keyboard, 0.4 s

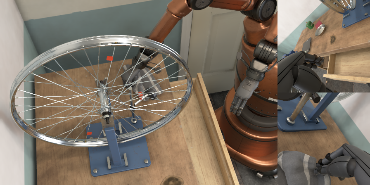R -95 1317 897, -2 100 -8, -86 -6 -51, 0, tips 12 33 106, 19 42 106, 7 42 107, -8 35 48. L 319 1155 713, 0 100 0, 57 0 82, 81, tips 13 10 103, 18 -89 104, 3 -89 105, -11 -90 102. Camera 2245, -4 83 55, 100 5 0

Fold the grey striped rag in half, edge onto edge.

R> d2 r4 k1 j1 ring 0 1 -1
